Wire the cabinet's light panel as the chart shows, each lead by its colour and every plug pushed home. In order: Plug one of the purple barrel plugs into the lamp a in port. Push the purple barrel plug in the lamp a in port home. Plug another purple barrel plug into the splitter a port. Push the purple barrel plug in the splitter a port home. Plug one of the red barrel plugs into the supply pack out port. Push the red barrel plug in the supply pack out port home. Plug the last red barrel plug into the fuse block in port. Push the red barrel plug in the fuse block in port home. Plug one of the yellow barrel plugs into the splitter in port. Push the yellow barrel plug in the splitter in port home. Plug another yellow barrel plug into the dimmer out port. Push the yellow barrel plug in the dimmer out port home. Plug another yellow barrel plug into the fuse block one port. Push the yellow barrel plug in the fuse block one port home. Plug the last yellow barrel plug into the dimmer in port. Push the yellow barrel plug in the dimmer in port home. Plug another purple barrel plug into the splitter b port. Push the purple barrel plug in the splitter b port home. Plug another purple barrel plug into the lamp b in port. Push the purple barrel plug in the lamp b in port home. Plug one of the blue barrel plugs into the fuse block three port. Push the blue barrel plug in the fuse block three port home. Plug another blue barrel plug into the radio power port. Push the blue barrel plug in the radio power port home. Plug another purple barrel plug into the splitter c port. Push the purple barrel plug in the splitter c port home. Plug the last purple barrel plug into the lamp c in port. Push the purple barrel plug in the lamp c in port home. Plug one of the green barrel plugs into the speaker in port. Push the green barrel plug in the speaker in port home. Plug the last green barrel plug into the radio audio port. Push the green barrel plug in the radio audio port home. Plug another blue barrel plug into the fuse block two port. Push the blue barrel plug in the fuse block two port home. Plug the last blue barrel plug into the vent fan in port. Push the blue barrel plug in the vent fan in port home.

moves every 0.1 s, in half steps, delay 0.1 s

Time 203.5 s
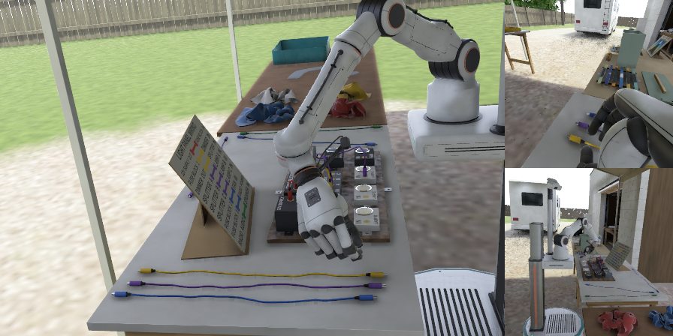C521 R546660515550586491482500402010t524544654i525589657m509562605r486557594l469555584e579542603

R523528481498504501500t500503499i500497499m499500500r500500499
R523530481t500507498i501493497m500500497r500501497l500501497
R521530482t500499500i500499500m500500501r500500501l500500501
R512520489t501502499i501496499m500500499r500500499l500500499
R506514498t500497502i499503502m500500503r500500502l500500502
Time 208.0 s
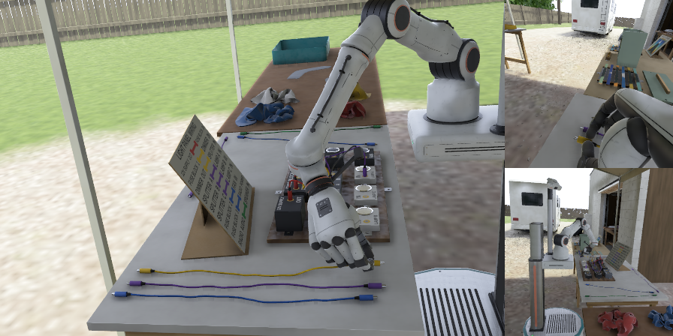C521 R550663510548587490479500402000t525553654i526580657m509564589r486561579l469559572e581542600

hold
R508486501498498501500
R514468499496494501500
R526440496492488503500
R535418494491484504500i501495497
R544402493489480505500t500505498
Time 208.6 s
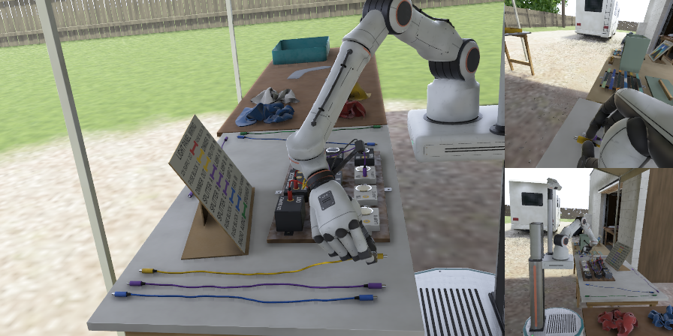C521 R551659509548587489482497402000t525553654i526580657m509564589r486561579l469559572e583539601

R545398494488478507500t500506497i501494497
R546400491488478507500t500507497i501493497
R547396490486476508500t501508496i501492496
R547398493486476508500t501509495i501491495
R547396493484476509500t501510495i502490494
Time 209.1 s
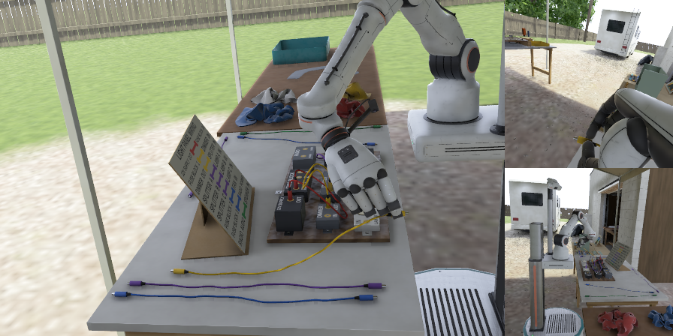C521 R564630506543590488504484401000t524553654i526580657m509564589r486561579l469559572e594524605

R547398493484476509500
R547398493484476509500
R547398493483476510500i502490495
R546396491481476511500
R536394496482476513500
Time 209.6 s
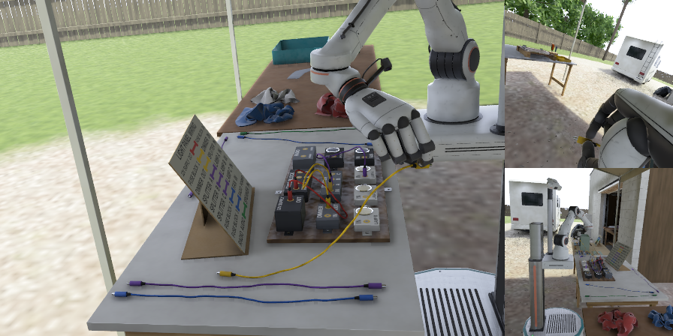C521 R576603504536592482527471408000t524553654i526580657m509564589r486561579l469559572e605513611

R526396501482478513500
R500402510481484514500
R470416520482490513500
R438440528485494511500
R415464532490498510500
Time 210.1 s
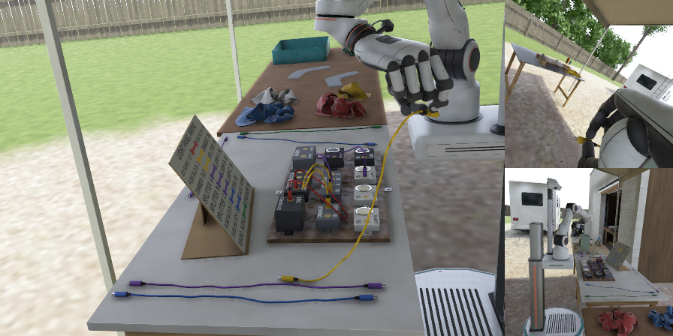C521 R578577504526592471547462420000t524553654i526580657m509564589r486561579l469559572e611506618

R404482535491500509500
R398490537493500510500
R397496538494500509500
R397498538494498512500
R399498539492498513500
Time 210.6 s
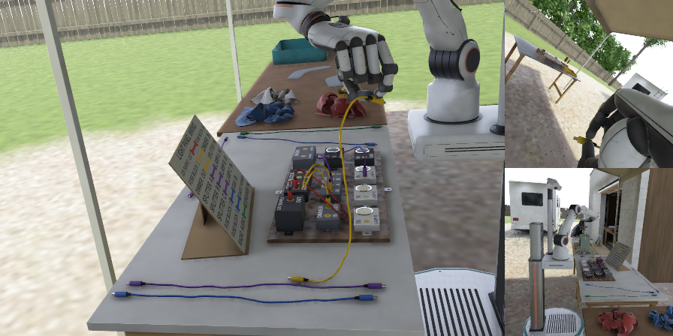C521 R552571513517592463551460424000t524553654i526580657m509564589r486561579l469559572e601510620

R401498540493500515500
R407504546495500514500
R410510553496498515500
R424520563497496517500
R439530572499494518500
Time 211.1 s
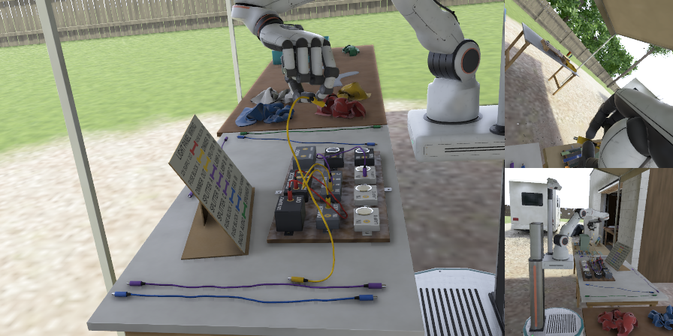C521 R524572524506591458558463427000t524553654i526580657m509564589r486561579l469559572e588519621

R459540582500488520500
R476550587504484522500
R492556590504482522500
R503558589504480519500
R509560590505478516500
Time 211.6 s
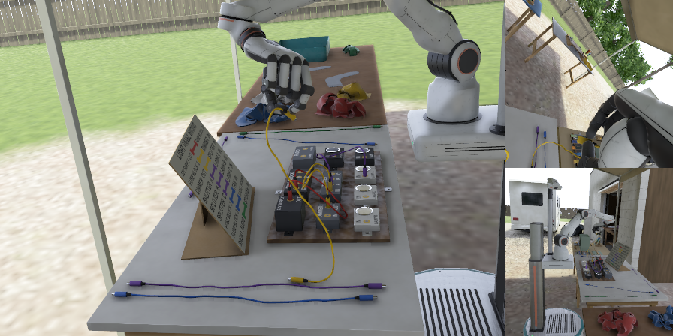C521 R513584546494590457572474435000t524553654i526580657m509564589r486561579l469559572e585519628

R509560590503478515500
R508562593502478513500
R510562592502476513500
R509562590501476512500
R509562590500476510500
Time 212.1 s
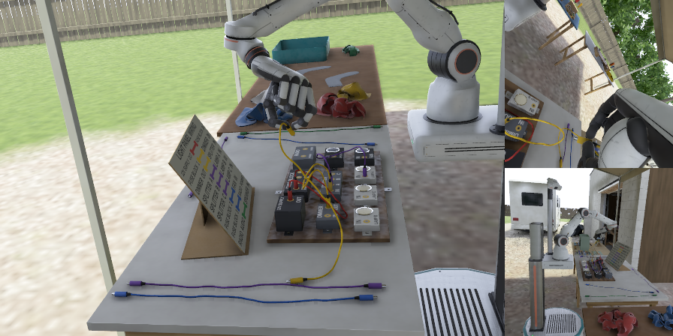C521 R514600568490589456585485450000t524553654i526580657m509564589r486561579l469559572e585517635

R508562593500476510500
R508564593497476510500
R507562591496478508500
R507562591495478506500
R507560591493478508500
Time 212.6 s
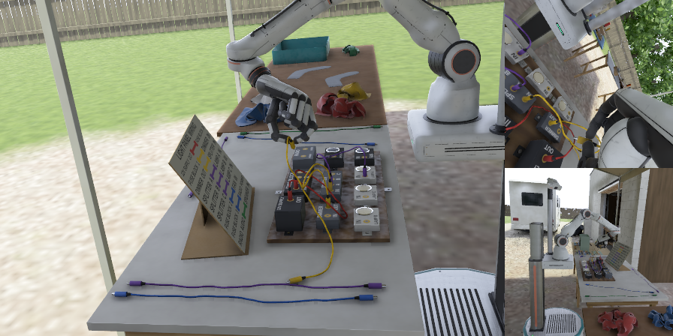C521 R516617592491586451595493470000t524553654i526580657m509564589r486561579l469559572e581519643

R508560589493478508500
R509558583492480506500
R507558574492482506500
R505558561494484505500
R504560546495488504500
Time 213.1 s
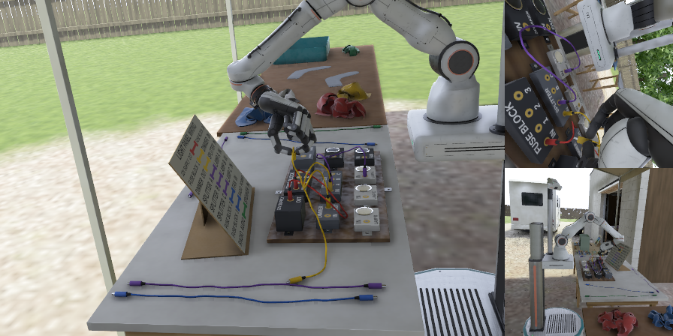C521 R518635617497580440600498492000t524553654i526580657m509564589r486561579l469559572e574527652

R503558525498492501500
R503552510501496502500
R503540500
R503524498
R503512498
